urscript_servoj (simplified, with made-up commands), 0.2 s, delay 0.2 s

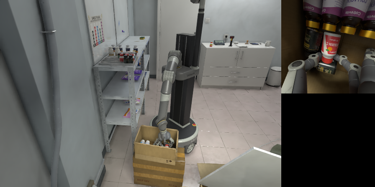R joints -36 95 -4 73 41 25 28, 439 315 409, -16 13 -98, 71 -67 -21, 31, tips 0 -30 176, 30 118 163, 0 25 178, -30 119 162. Torso joints 740. Base. Camera 1325 1140 1577, -53 -72 -46, -80 60 -3
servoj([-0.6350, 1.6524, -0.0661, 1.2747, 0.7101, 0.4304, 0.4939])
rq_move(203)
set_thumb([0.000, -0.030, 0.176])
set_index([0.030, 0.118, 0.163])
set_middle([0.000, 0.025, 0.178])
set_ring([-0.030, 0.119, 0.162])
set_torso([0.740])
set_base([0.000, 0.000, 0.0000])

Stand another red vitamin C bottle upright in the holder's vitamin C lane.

servoj([-0.8650, 1.5694, -0.2908, 1.2787, 0.5798, 0.6940, 0.7154])
rq_move(228)
set_thumb([0.000, -0.028, 0.175])
set_index([0.030, 0.114, 0.165])
set_middle([0.000, 0.021, 0.177])
set_ring([-0.030, 0.114, 0.166])
set_base([0.000, 0.000, 0.0001])
